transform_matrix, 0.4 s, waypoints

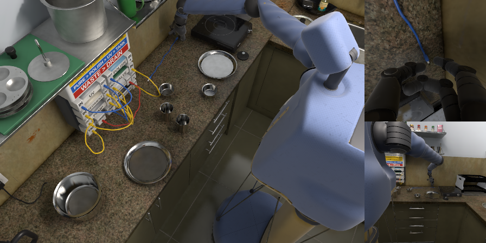R 1024 -619 57, 30 -34 -89, 86 -30 40, 0, tips 0 -10 169, 15 28 178, -15 -25 119. Base. Camera 107 768 1502, 30 -47 -83, -84 -54 0
matrix: 0.404 0.865 0.298 1.024 0.891 -0.298 -0.343 -0.619 -0.207 0.403 -0.891 0.057; gripper: 0.000; thumb: 0.000 -0.010 0.169; index: 0.015 0.028 0.178; middle: -0.015 -0.025 0.119
base: 0.000 0.000 0.000

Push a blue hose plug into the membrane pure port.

matrix: 0.402 0.864 0.302 1.025 0.891 -0.294 -0.346 -0.627 -0.210 0.408 -0.888 0.045; index: 0.015 0.029 0.179; middle: -0.015 -0.026 0.119
